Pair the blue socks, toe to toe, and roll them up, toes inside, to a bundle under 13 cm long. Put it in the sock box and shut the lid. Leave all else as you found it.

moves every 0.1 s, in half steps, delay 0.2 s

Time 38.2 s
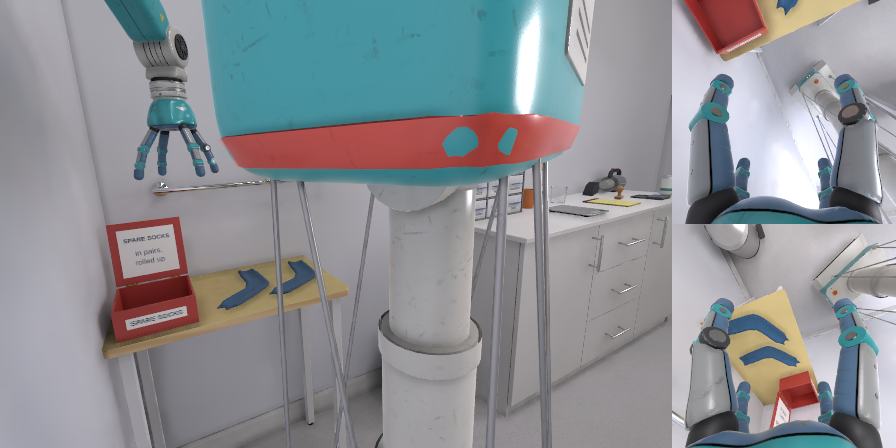C513 R511516489500600500432500427126t500427623i572500623m500572623r428500623e580460482 L434510416500600499568500574126t500573623i573500623m500427623r427500623e432416355

B498484435
B497481432
B497478426
L503498501 B497475422
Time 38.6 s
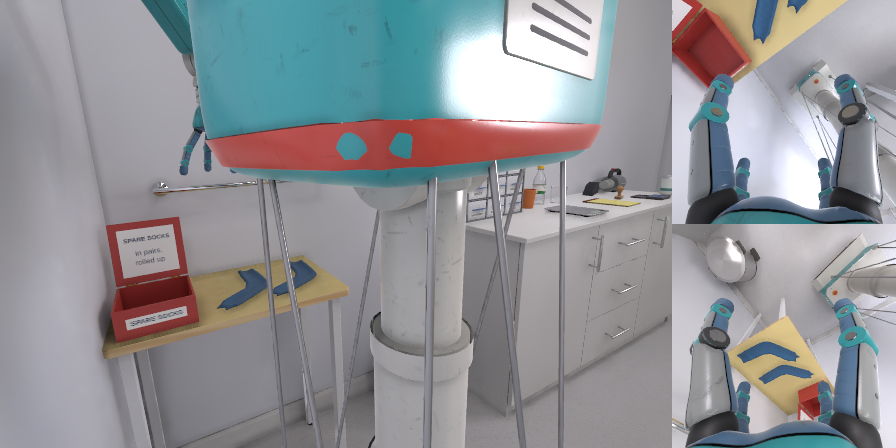C513 R540516489500600500418500443126t500427623i572500623m500572623r428500623e605460467 L449510435500600499582500557126t500573623i573500623m500427623r427500623e433416375

R503498501 B497473423
B498469426
B498466428
B498463428
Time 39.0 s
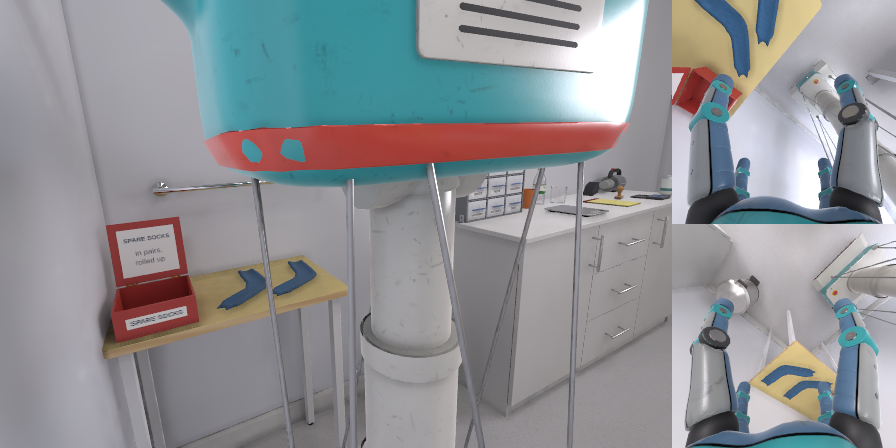C513 R570516483500600500407500463126t500427623i572500623m500572623r428500623e630460444 L469510451500600499593500537126t500573623i573500623m500427623r427500623e441416398

B499459428
B500457419
R506498498 B503454420
B505451426
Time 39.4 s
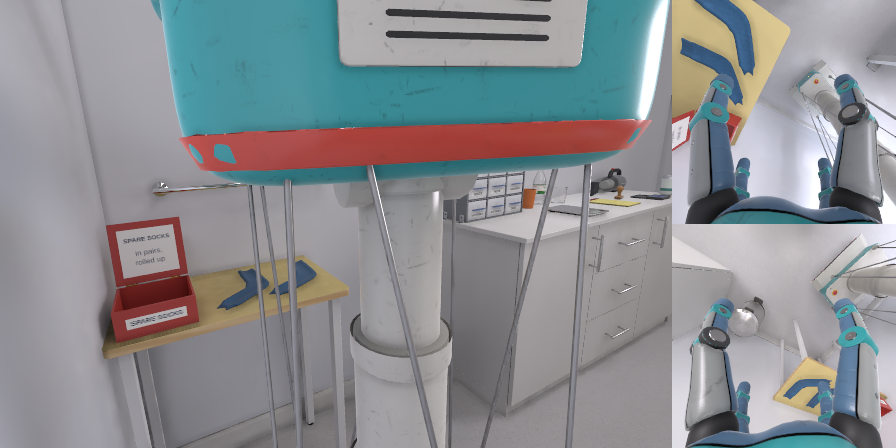C513 R601516467500600500401500489126t500427623i572500623m500572623r428500623e648460416 L495510462500600499599500511126t500573623i573500623m500427623r427500623e453416417

B507449434
B508447446
R496498502 B507444451
B506442457
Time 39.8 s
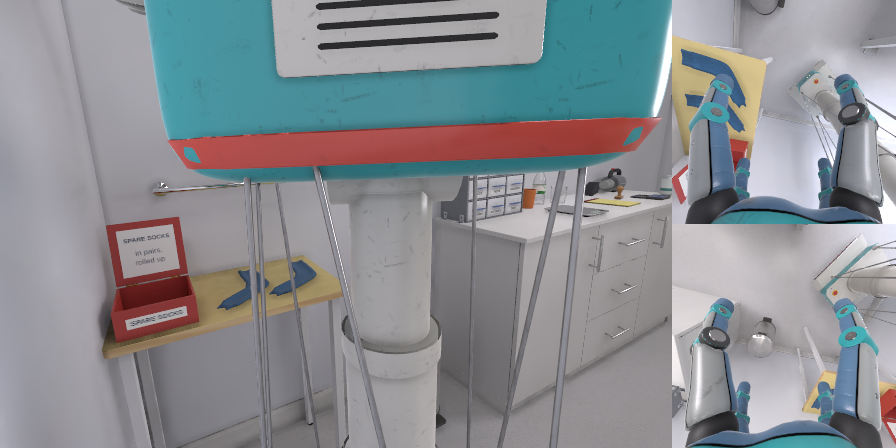C513 R625516448500600500401500511126t500427623i572500623m500572623r428500623e659460385 L520510468500600499599500489126t500573623i573500623m500427623r427500623e470416435

B506440463
B506438467
B505436472
B504434477
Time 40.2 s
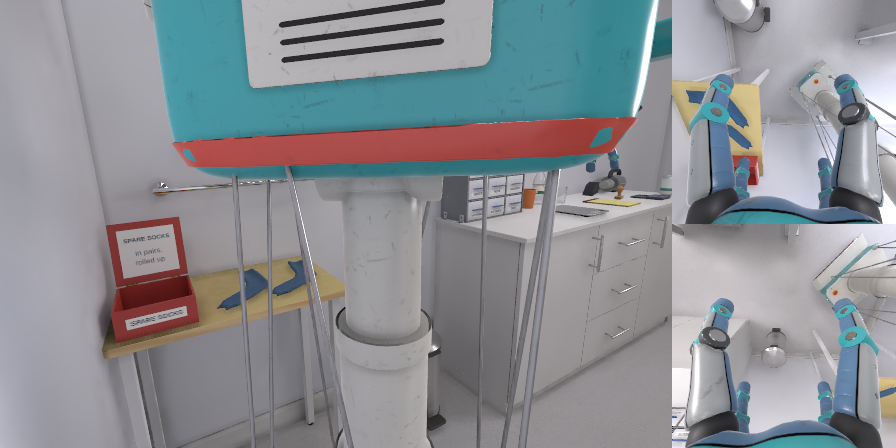C513 R641517430500600500405500531126t500427623i572500623m500572623r428500623e662460363 L543510470499600499595500469126t500573623i573500623m500427623r427500623e486416446

B503432483
R500496500 B502431490
B502430496
L497496499 B502429500
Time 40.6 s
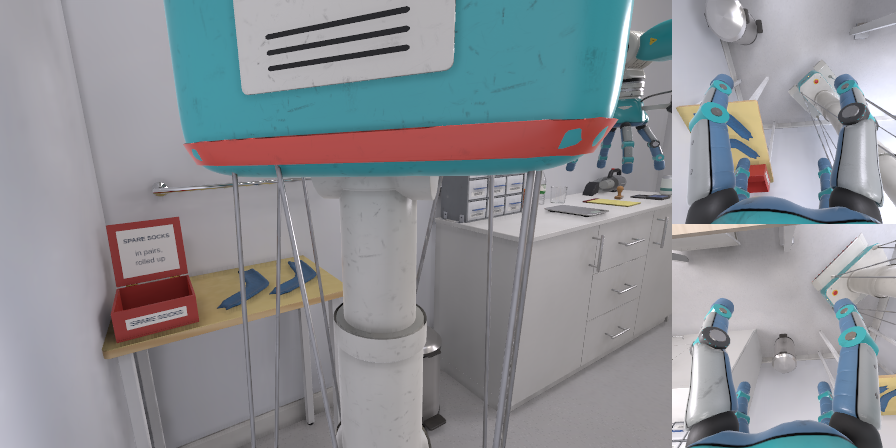C513 R648516420500600500409500541126t500427623i572500623m500572623r428500623e662460349 L554511470499600499591500459126t500573623i573500623m500427623r427500623e496416452

B501428507
R497498499 B500427515
L496498500
hold
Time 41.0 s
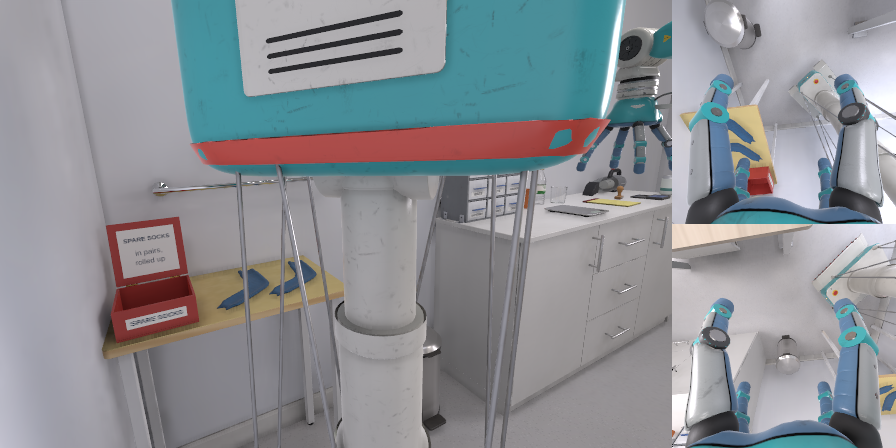C513 R646516425500600500407500537126t500427623i572500623m500572623r428500623e662460353 L550510471499600500593500463126t500573623i573500623m500427623r427500623e495416452

R504498494
hold
hold
hold
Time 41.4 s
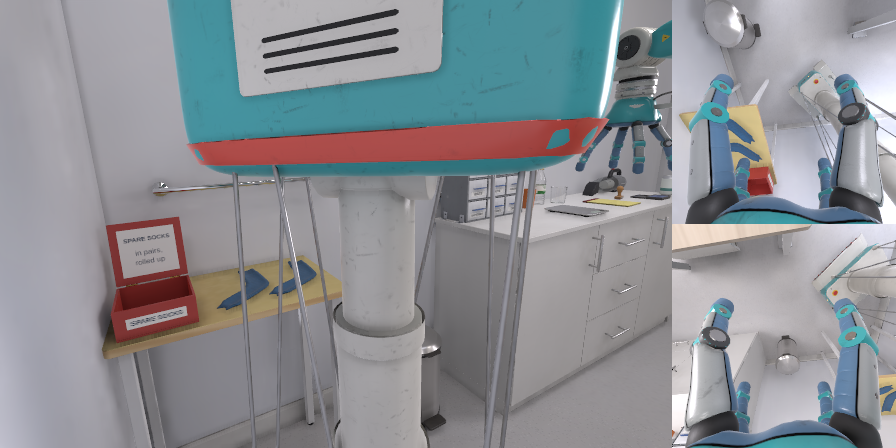C513 R651517414500600500410500544126t500427623i572500623m500572623r428500623e661460344 L559510468499600500590501456126t500573623i573500623m500427623r427500623e501416454

hold
hold
hold
R504498494 L504496494 B500500501
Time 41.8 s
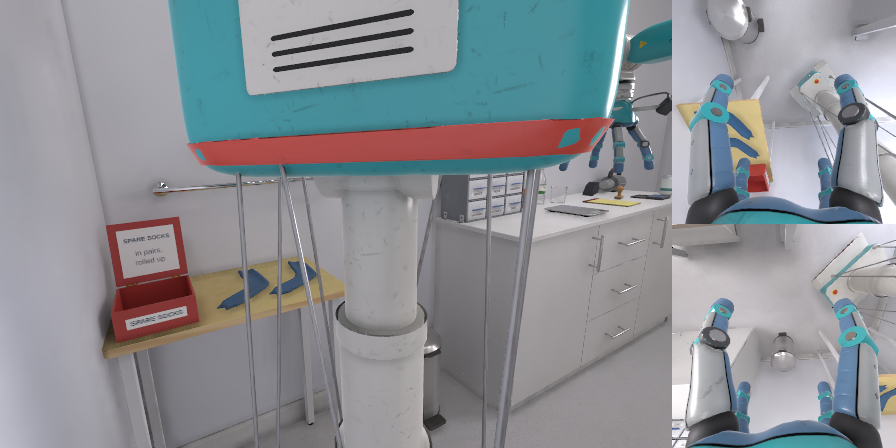C513 R645516425500600500407500537126t500427623i572500623m500572623r428500623e662460354 L550511471500600499593500463126t500573623i573500623m500427623r427500623e493416452

B505499515
B517499503
B531498486
R509504501 B542499494
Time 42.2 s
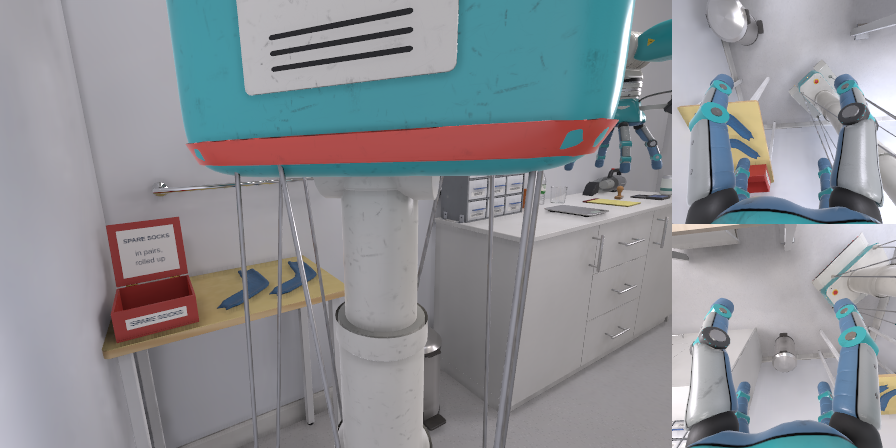C513 R650516422501600500409501542126t500427623i572500623m500572623r428500623e663460351 L557510473500600500591500458126t500573623i573500623m500427623r427500623e499416456

B550499487
B556499479
B558498478
B555498481
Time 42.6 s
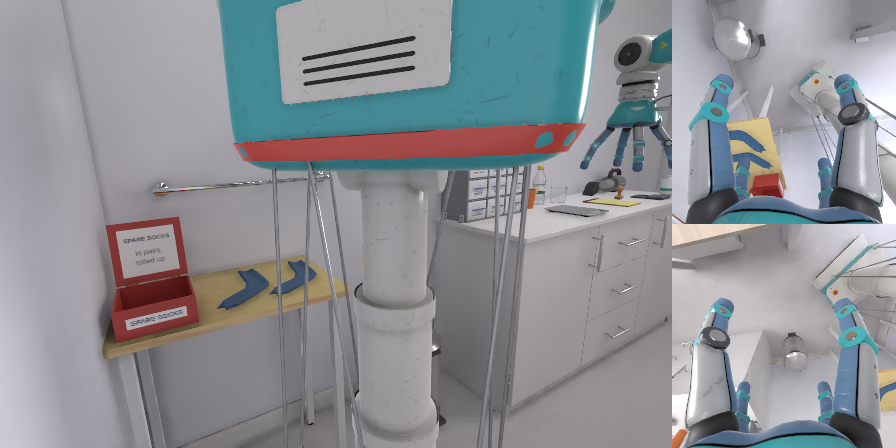C513 R663516431501600500413500548126t500427623i572500623m500572623r428500623e671461359 L574511489500600499588500452126t500573623i573500623m500427623r427500623e516416477

B548497487
B538497495
B525496507
B511495517
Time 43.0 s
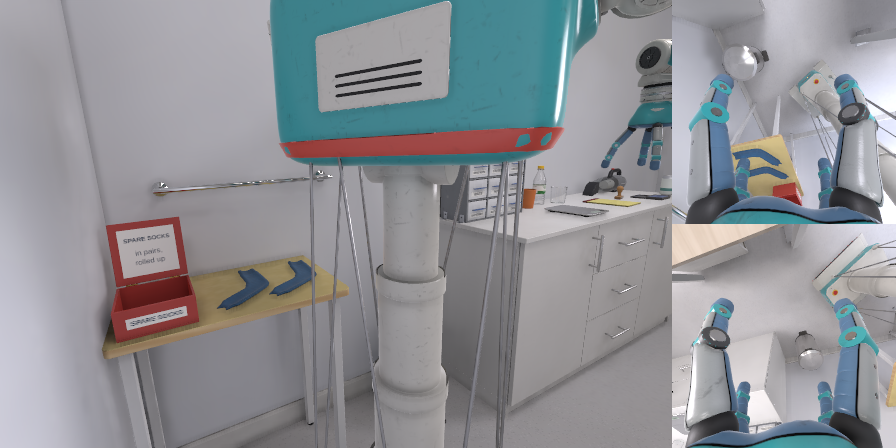C513 R679517437500600500418500558126t500427623i572500623m500572623r428500623e678460363 L597511504499600499582500443126t500573623i573500623m500427623r427500623e536416496

hold
hold
hold
hold
